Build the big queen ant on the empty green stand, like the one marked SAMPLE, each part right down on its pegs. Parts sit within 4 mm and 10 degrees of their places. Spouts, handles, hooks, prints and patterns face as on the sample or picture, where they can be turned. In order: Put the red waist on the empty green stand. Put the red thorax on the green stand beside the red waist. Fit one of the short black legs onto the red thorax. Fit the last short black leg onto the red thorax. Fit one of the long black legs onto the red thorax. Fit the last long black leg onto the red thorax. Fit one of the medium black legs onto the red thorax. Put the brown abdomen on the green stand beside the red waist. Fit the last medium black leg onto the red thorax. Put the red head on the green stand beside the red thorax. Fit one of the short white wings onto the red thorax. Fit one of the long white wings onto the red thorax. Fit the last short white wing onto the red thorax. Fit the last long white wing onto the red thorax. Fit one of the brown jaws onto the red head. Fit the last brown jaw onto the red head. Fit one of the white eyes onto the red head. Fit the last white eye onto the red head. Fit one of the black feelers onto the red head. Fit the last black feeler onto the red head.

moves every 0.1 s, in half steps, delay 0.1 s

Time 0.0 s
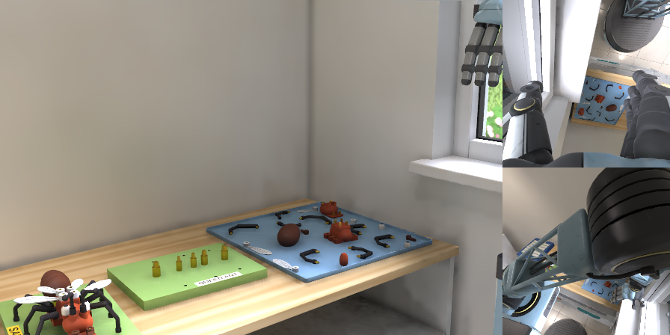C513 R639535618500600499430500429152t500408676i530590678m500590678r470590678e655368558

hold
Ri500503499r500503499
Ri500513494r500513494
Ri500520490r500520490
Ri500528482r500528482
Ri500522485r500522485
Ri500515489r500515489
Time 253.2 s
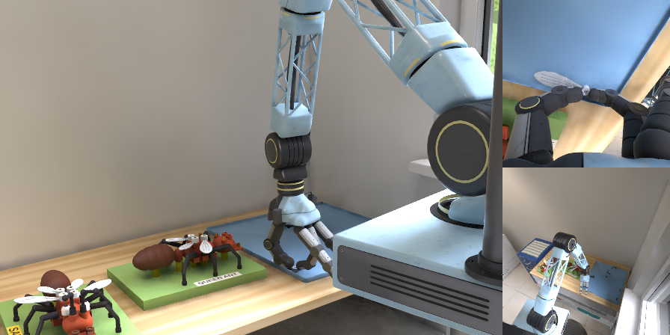C513 R524642601505600496579493439008t500482658i530624657m500514661r470625656e536465565

Rt500505496i500493506m500490494r500493506
Rt500506496i500492506m500489493r500493506
Rt500508496i500492506m500488493r500492506
Ri500492506r500492506
Ri500492505r500492506
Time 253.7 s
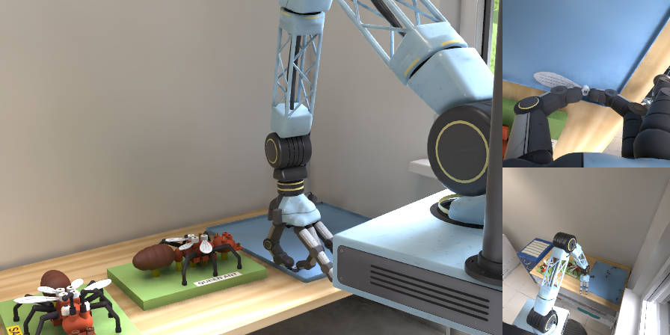C513 R524642601505600496579493439008t500482658i530616663m500513660r470617663e536465565

Ri500492505r500492505
R500496500i500492505r500492505
R500470500i500492504r500492505
R497442500i500492504r500492505
R483418500500496500500i500493504m500488494r500492504
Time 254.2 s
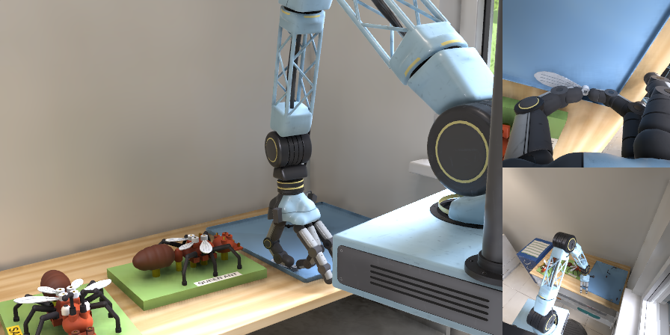C513 R524640601505600496579493439008t500482658i530604671m500513660r470605671e536463564

R464414502500492500500e516450445
R425426506499482498500i500496503e496468451
R392442506499474498500i500496502r500497501e474490462
R365460506499470498500e457508472
R362472506499468498500e451518484
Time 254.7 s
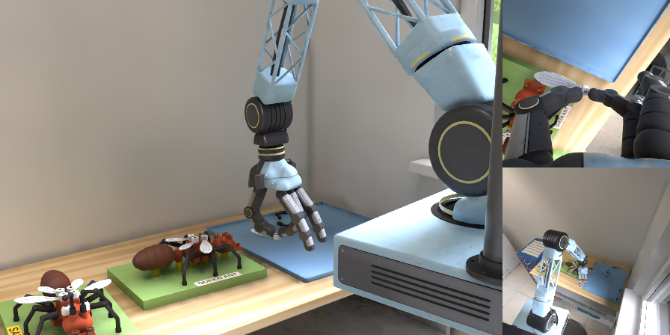C513 R510621602506600497585493448008t500482658i530597675m500513660r470597675e537454552

R368478507500470500500e451526492
R376482508500472500500
R398488504500476500500
R422494503500482500500
R450502503501488502500
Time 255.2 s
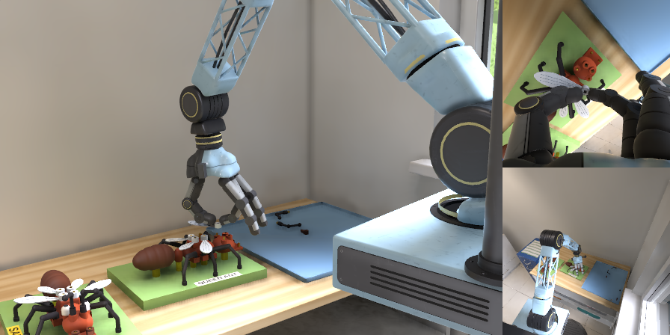C513 R478615604508600498596491472008t500482658i530595676m500513660r470595676e524460549

R464506502500492503500
R481510502
R493512500500498500500
hold
R500502500501500502500
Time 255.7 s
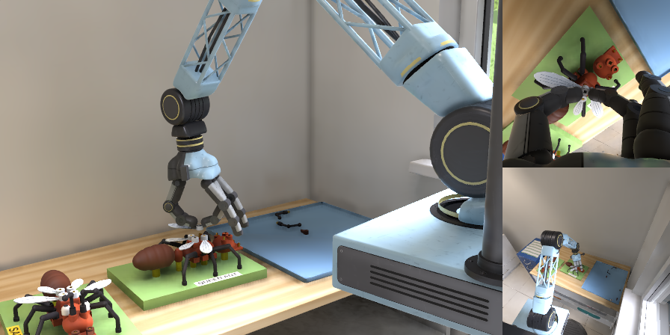C513 R469617604508600498597491478008t500482658i530595676m500513660r470595676e520464550

R501500502
hold
hold
R502502499501506502500
R504504499500512503500
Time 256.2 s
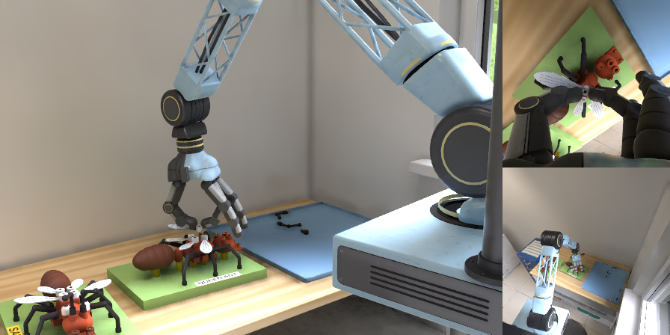C513 R469617604508600498597492478008t500482658i530595676m500513660r470595676e520464550

R503506498
R503510500
R500512500
R500510500
R500506500
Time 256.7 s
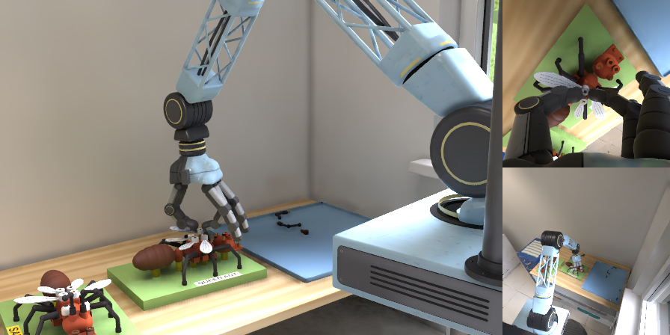C513 R470619604506600498596493473008t500482658i530595676m500513660r470595676e520464550

hold
hold
R501506502
R501510502501500502500
R503514500
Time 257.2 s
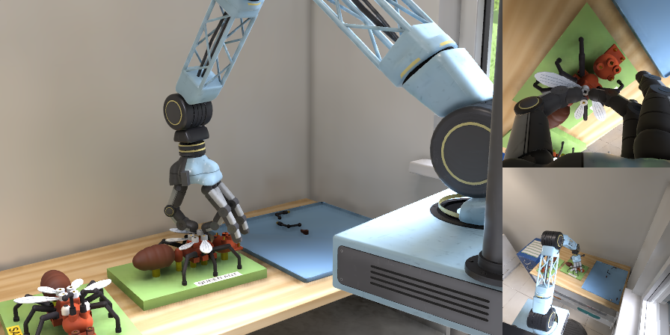C513 R470620604506600498596494473008t500482658i530595676m500513660r470595676e520465551

R502516499
R502518499
R500518500
R502518499
hold
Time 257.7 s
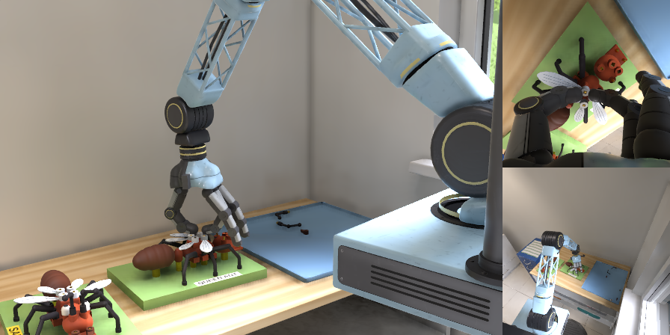C513 R470621604505600498596494473008t500482658i530595676m500514659r470595676e519465551

hold
R503512500t500505498m500493497
R503506500t500501500m500498500
R500502500502502499500t500499500m500501500
R500498500
R500488500t500498500m500502500e508492501
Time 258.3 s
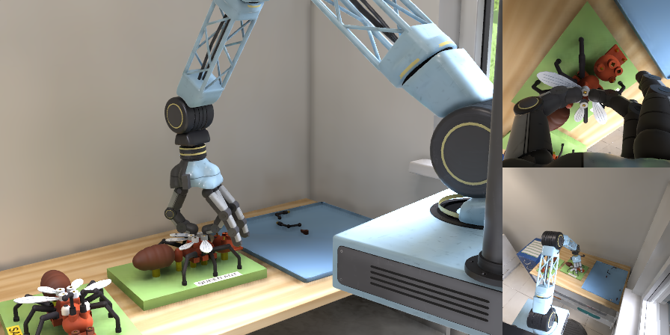C513 R470621604506600499596494473009t500482658i530595676m500513659r470595676e519465551

R501474502i500504498m500502500r500504498e514486499
R503466500t500499500i500515492m500503501r500515492
R499470498i500520489r500517491
R499482498i500520488m500502501r500516490
Ri500515489r500515489
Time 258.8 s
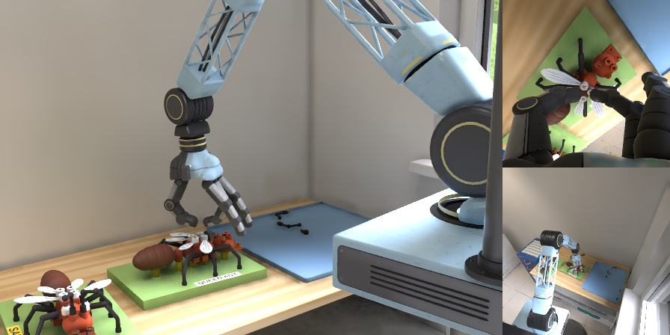C513 R470616604506600499596494472013t500480658i530607670m500516659r470607670e522462549

Ri500510492r500512490
Ri500506494r500509493
Ri500504496r500505496
hold
R500500500500498500500t500502500m500499500
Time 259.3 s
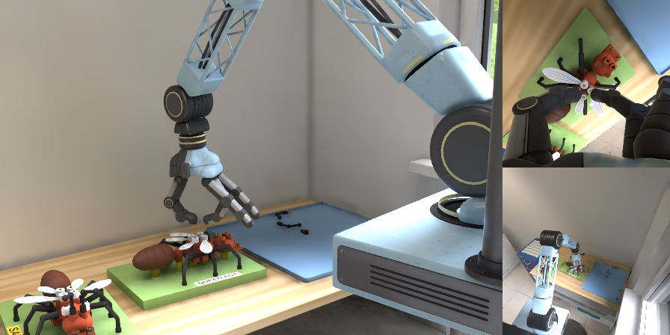C513 R470615604506600499596494472014t500480658i530623658m500517660r470624657e522461549

R500498500500492500500t500505500m500496500
R498498501500484500500
R497502500499478498500t500504500m500496500
R499508498499476498500t500504500m500496500
R500512500500480500500m500496500
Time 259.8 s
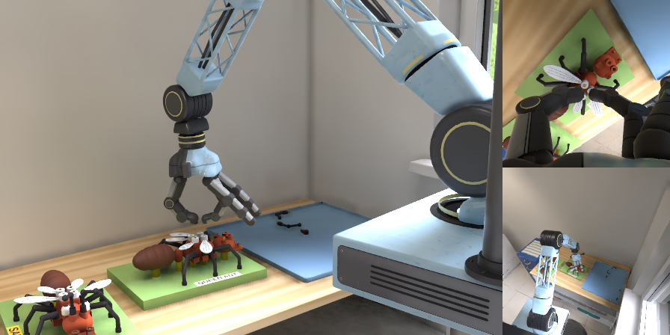C513 R470615604506600499598494482006t500484657i530624657m500514660r470624657e522462549

R500510500500484500500t500504500m500496500
R500510500500488500500t500504500m500496500
R500508500t500504500m500496500
R500506500500498500500t500500499m500499500
Rt500501499i500498502m500497499r500497503
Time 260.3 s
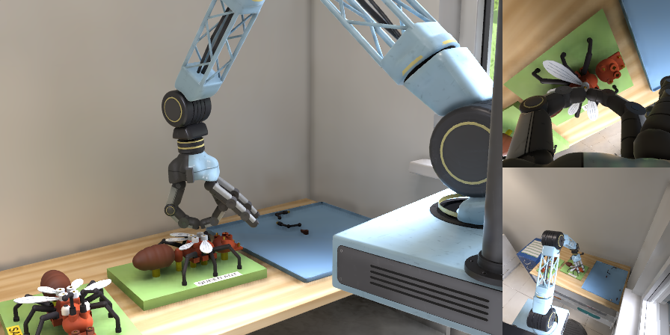C513 R470618604507600500600493495000t500488658i530624657m500509660r470624657e522463551

Ri500496504m500496498r500493506
Rt500502499i500495505
Ri500493506
Ri500492506r500496503
Ri500495504r500495503
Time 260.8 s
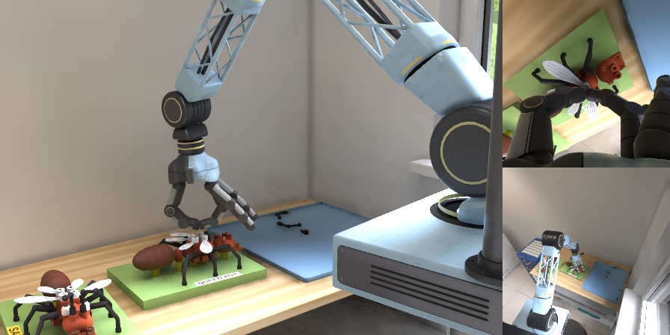C513 R469618604507600500600493495000t500488658i530620661m500508660r470618663e522463551

Ri500495503r500495503
Ri500496503r500495503
R500504500
R500510500i500498501
R500512500r500499501
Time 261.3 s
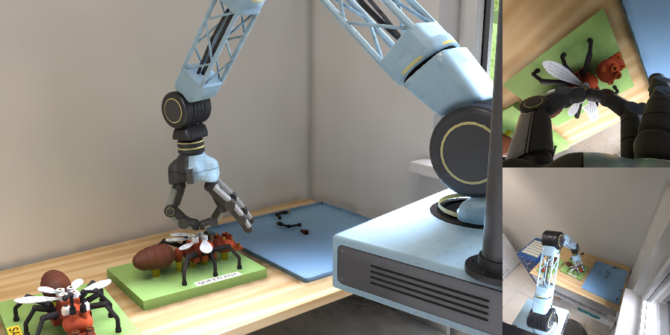C513 R469618604507600500600493495000t500488658i530612667m500508660r470611667e522463551

R500512500498498501500
R502512499
R502512499500500500500
R502510499t500503499i500501500m500496498r500501500
R500512500t500505498i500498501m500492496r500498501
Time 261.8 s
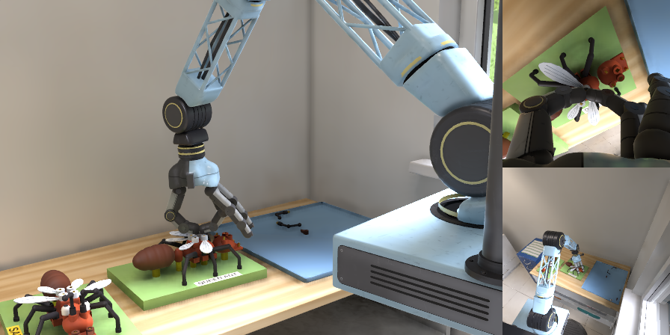C513 R469621604506600500600494496000t500488657i530610668m500508659r470611668e521465552

R501516502t500504499i500496503m500494498r500496503
Rt500502500i500497502m500496499r500498501
Rt500502500i500501500r500501499
Ri500503498r500502498
Rr500503498
R504512499
R506510498i500501499
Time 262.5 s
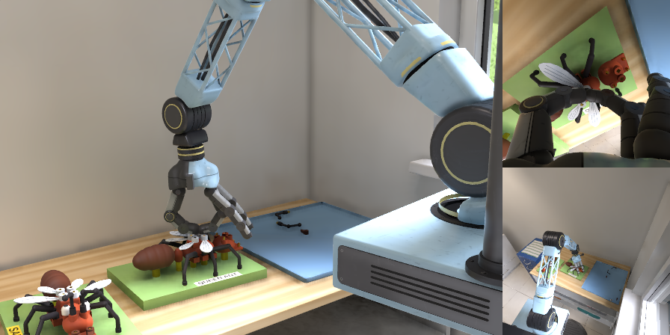C513 R469621604506600500600494496000t500489656i530611668m500507658r470611667e520465553

R506504498499500498500i500501499
R506498498
R504488499
R504478499
R502470499
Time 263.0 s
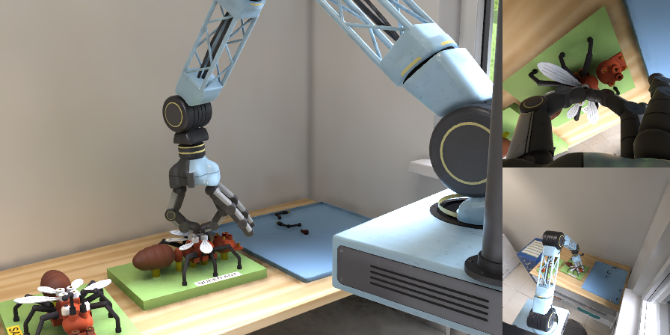C513 R470620604507600499600493496000t500488657i530611667m500508660r470612667e521464552

R500472500t500503498i500499501m500495497r500499501
R498480501t500504498i500497502m500494497r500497502
Ri500495503m500493496r500495503
R500498500t500505498i500494503
Ri500494503m500492496r500495503
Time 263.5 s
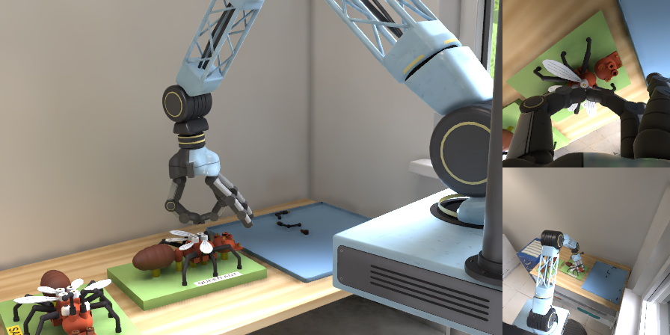C513 R470615604507600499600493496000t500489657i530608669m500507659r470608669e523461550

Rt500502499i500492505m500497498r500492505
Rt500500499i500496503m500499499r500495503
Ri500501500r500500499
R501498502i500505497r500504497
R509486508500496500500t500498500i500509494m500502500r500509494
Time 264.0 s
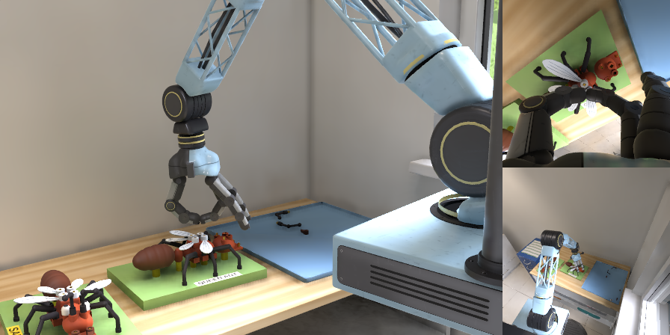C513 R470615604507600499600493496000t500488657i530603673m500508660r470602672e523461550

R521476522500492500500t500493500i500515490m500508500r500513492e526486508
R546486545502480499500t500490501i500515489m500512500r500514490e535490524
R571506569503470498500i500512491m500510501r500512491e540500540
R589524586503464498500i500509493r500510493
R594530589503462498500
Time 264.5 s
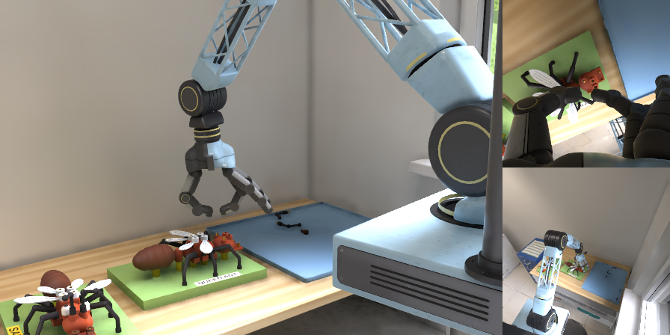C513 R481613615508600502599492512016t500479658i530621660m500519660r470620661e529460554

R595532591503460498500t500499500m500501500r500504497
R595532591504460495500m500499500r500501499
R597532593504460495500e547524560
R595532591504462495500e552524559
R595534591504462495500e553528558
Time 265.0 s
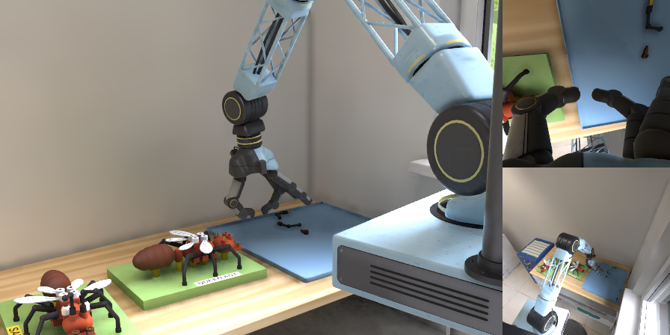C513 R505621638510599507588488546018t500478658i530625657m500519660r470624657e541465569

R594534592505462494500e551530554
R589532586504462495500m500501500
R583528581504466495500
R568526564504474495500
R548522547503480498500
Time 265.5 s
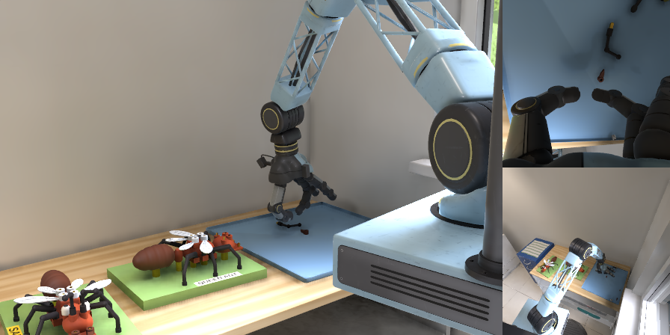C513 R529629660511599513568483571019t500478658i530625657m500520660r470624657e555473583

R532522529503488498500
R519518518502492499500
R509516508
R504514502
R500508500502500499500
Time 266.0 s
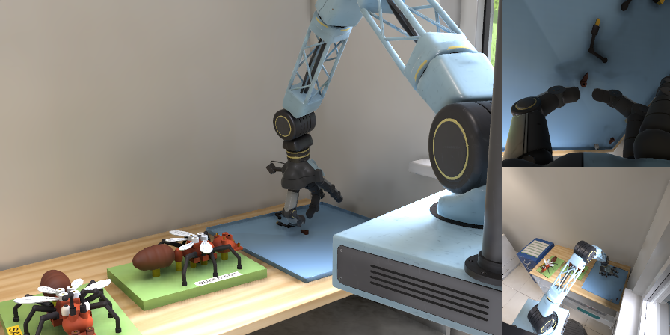C513 R535634666511598515561482577019t500478658i530625657m500520660r470624657e559477588

hold
R500500500
hold
hold
hold
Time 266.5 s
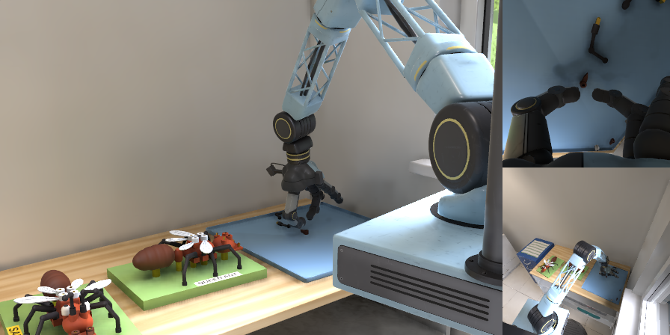C513 R535635666512598515561481577019t500478658i530625657m500520660r470624657e558478588

R502514499
R503530500
R503538500500498500500
R500532500
R500518500
hold
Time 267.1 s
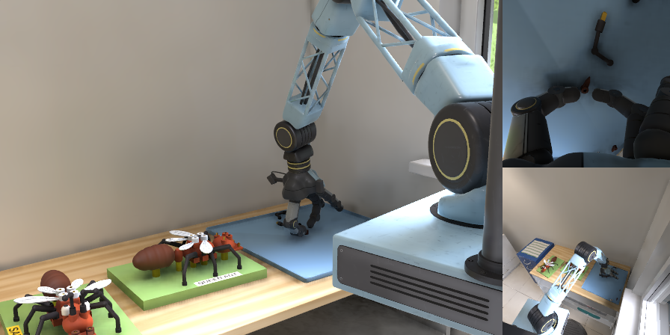C513 R535642666511598515560481577019t500478658i530625657m500520660r470624657e557482591

hold
Rt500502500m500498500
Rt500505500m500495500
Rm500495500
Rt500504500m500495500
Rt500504500m500495500
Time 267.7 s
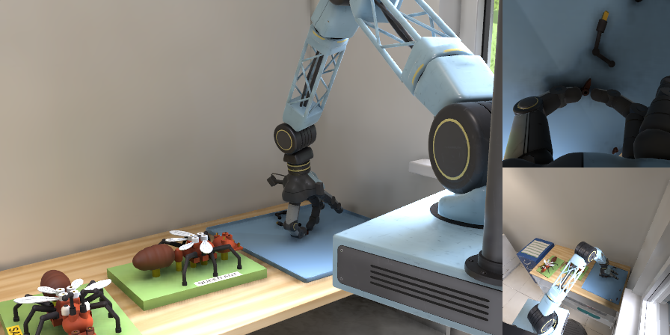C513 R535642666511598516560481577012t500481658i530625657m500516660r470625657e556483591

Rm500495500
Rt500500499m500498498
Rt500501498i500497502m500495497r500496504
Ri500495504r500494505
Rt500503498i500494505m500495498r500493506
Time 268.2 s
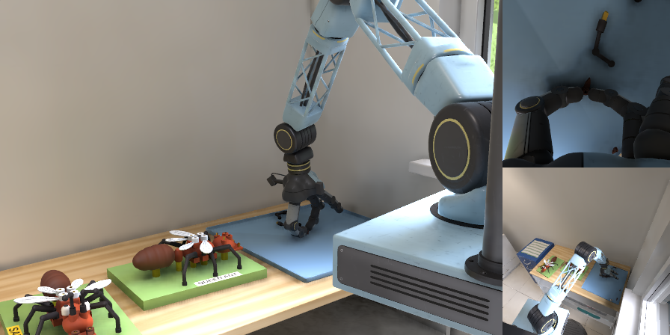C513 R535642666511598516560481577007t500483658i530624657m500513660r470624657e556483591

Ri500493506r500494505
Rt500504499i500492506m500494498r500493506
Rt500505498i500492506m500493497r500493505
R500498500i500493505r500496503
R499478498t500505497i500493505m500492496e514486495
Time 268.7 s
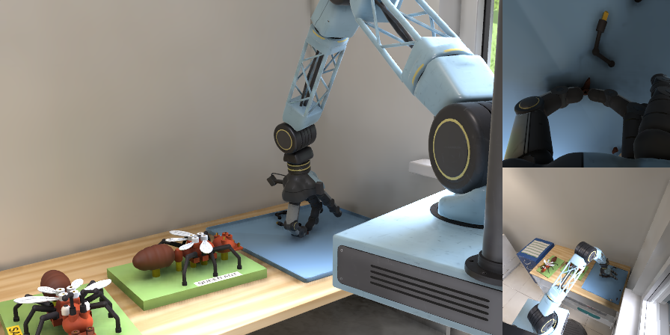C513 R535642666511598516560481577007t500483658i530614666m500513660r470614666e556482591

R498456497499494498500t500506497i500494504m500491495r500496502
R491448492495474496500
R484460482491452494500t500507496i500496502m500489494r500494504
R474472475487434492500i500495503m500488494r500492505
R470476467484422489500i500495503r500492505
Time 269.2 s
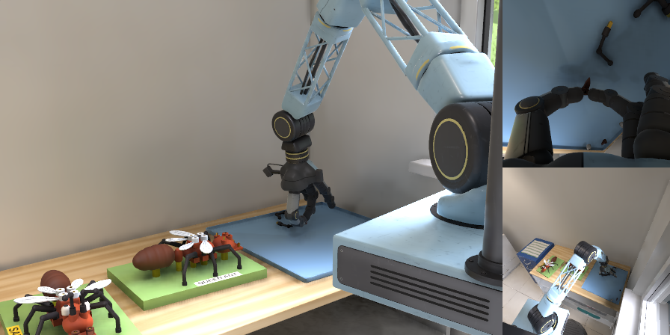C513 R533634664511598514546482587007t500483658i530606671m500513660r470608670e561477588

R466478465484416489500i500494503r500495503
R468480467483416490500i500496502r500497501e535496506
R468480467484416492500e539500508
R469480466484414492500t500508496i500497501r500498501e537502510
R468480464482414493500r500496502
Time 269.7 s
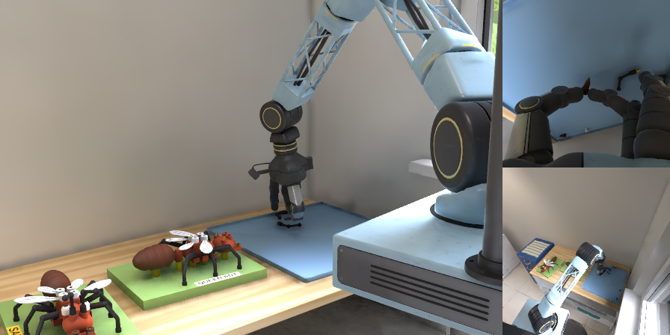C513 R525628656511599510474494596006t500483658i530599675m500513660r470600674e569475589

R468480467484414495500
R469482468482416496500i500498501r500497501
R469480466482416496500
R466480465483416498500r500498500e530512513
R469480466484414499500e531514514
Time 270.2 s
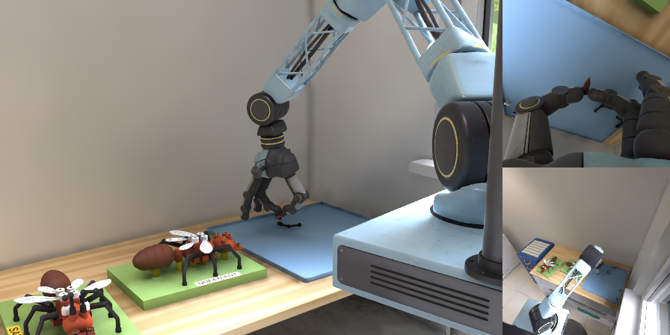C513 R517623647511599504415507551006t500483658i530595676m500513660r470596676e576476591

R470480467484414499500e528516514
R469480466484414499500e522516513
R468482467483414500500
R468482467484414502500
R468480467484416502500
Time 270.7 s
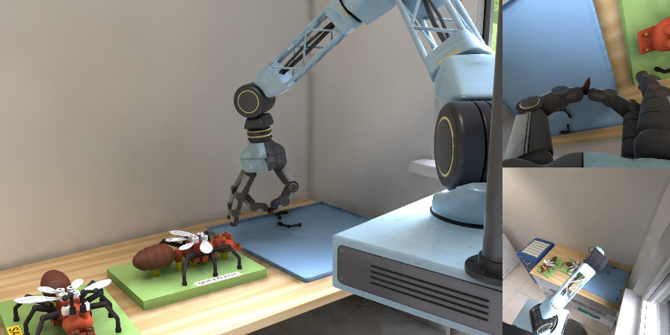C513 R509618638511599499403510476006t500483658i530595676m500513660r470594676e582479594

R469478466484416505500e518524517
R468480467484414505500e520530520
R470480467485414506500e517530520
R468482467485414506500e512530519
R466480465483416508500e508530517
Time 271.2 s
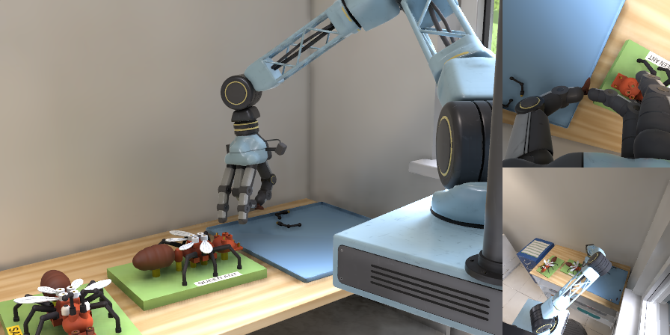C513 R501612629510599493447500415006t500483658i530595676m500513660r470594676e587485598

R468482467483416508500e506532518
R468480467484416509500e506534518
R468486467486416511500e503538520
R470500470486418511500e498544521
R475530474487430510500e494552525
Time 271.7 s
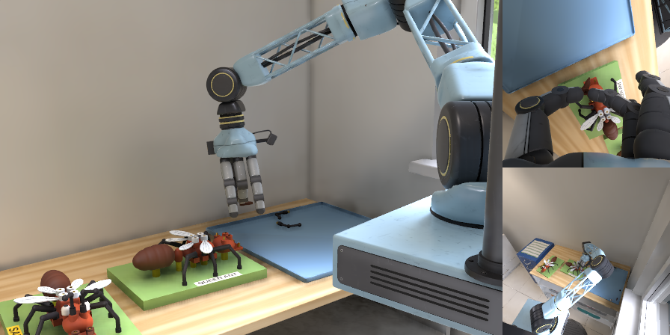C513 R492607621510599488521486403006t500483658i530595676m500513660r470594676e589493602

R480556477490448507500e489560526
R488566487494470505500
R494562495
R499548498
R502536499500500500500
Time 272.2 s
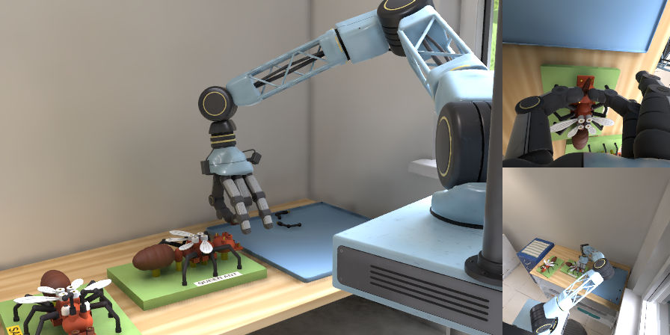C513 R488619616510598484558481420006t500483658i530595676m500513660r470594676e586506608

R500524500
R501516502
R500508500
R502502499
hold
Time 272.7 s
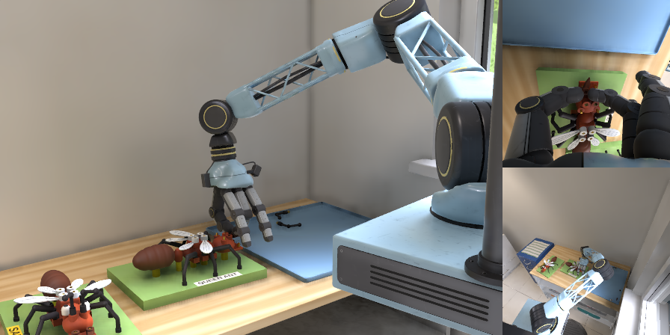C513 R488626616510598484558481421006t500483658i530595676m500513660r470594676e585509609

hold
hold
R499502498501510502500
R497504500502516503500
R497506500502514503500
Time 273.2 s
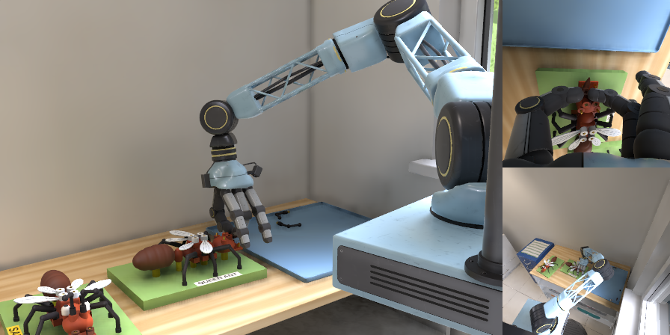C513 R488626616509598484554482418006t500483658i530595676m500513660r470594676e585509609

R498508501
R500510500
R500510500e501512504
hold
R500504500
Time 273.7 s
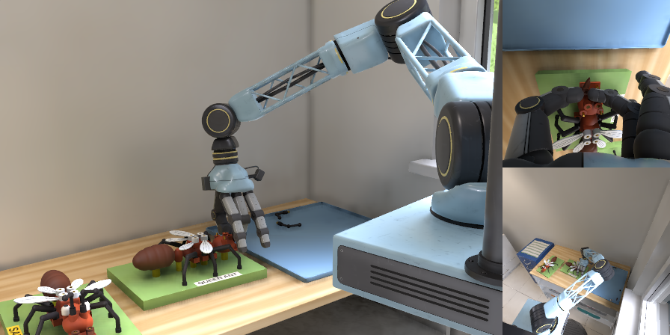C513 R488628616507599485551483416006t500483658i530595676m500513660r470594676e586509609

hold
hold
hold
R499508498499500498500
R499512498
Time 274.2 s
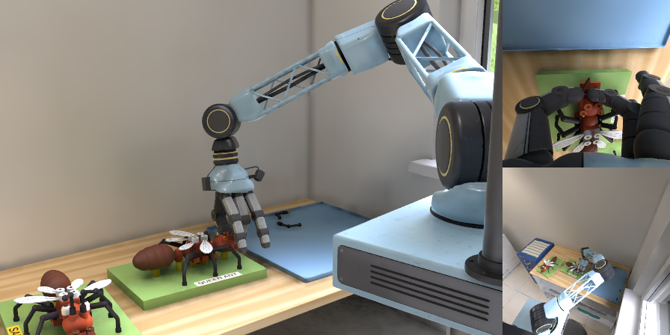C513 R488628616507599485551483416006t500483658i530595676m500513660r470594676e586510609

R498516497
R500516497
R500516497
R500518497t500508495m500489495
hold
